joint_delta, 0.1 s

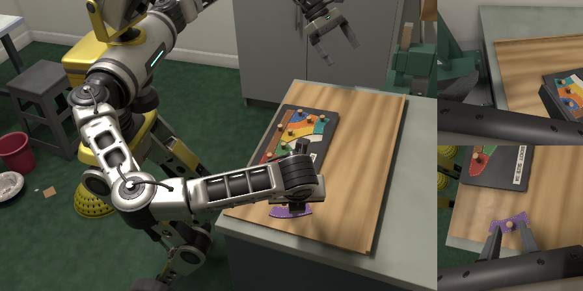R joints 81 47 -76 72 -70 90 -80, 508 -232 69, -13 46 -88, 96 27 0, 32. L joints 100 71 -99 101 -87 45 0, 550 298 131, 61 -35 -71, -50 -87 0, 110. Torso joints 328. Base. Camera 631 -850 809, -31 68 -66, 94 31 -12

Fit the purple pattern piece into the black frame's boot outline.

R501505499487493507486500 B500500500
